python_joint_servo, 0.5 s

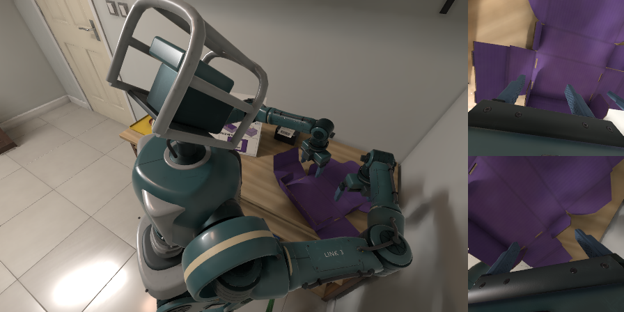R joints 85 17 -86 62 82 -87 -21, 590 -107 117, 6 0 -100, 91 -41 5, 110. L joints 76 20 -74 85 70 -97 64, 525 71 131, 12 2 -99, 6 -100 -1, 80. Torso joints 323. Base. Camera -11 -340 776, 29 65 -71, 92 -38 3
right.servo_j([1.475, 0.305, -1.509, 1.083, 1.436, -1.516, -0.371])
right.gripper.move(0.110)
left.servo_j([1.334, 0.358, -1.297, 1.478, 1.216, -1.689, 1.110])
left.gripper.move(0.080)
torso.move(0.323)
base.move(0.000, 0.000, 0.000)

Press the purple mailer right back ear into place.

right.servo_j([1.394, 0.271, -1.557, 0.931, 1.402, -1.353, -0.946])
left.servo_j([1.183, 0.282, -1.381, 1.379, 1.066, -1.514, 1.121])
left.gripper.move(0.090)
